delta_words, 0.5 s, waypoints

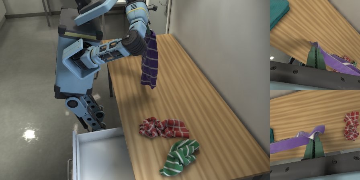R 86 603 1286, 36 93 10, 23 1 -97, 4. L 26 597 1543, 37 93 6, 58 -17 -80, 2. Base. Camera 1893, 0 64 77, 100 0 0

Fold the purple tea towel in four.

R right 3 down 1 near 4 tipnear 1 cw 1 close 4 L left 1 down 1 away 5 tipaway 1 close 2 B500500500
